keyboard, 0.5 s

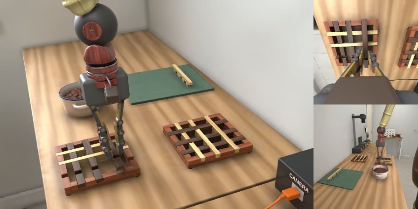R -121 473 685, 2 100 -2, 93 -1 36, 14. Base. Camera 524, -2 47 88, 100 5 0

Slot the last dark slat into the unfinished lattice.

> f7 w1 k1 x9
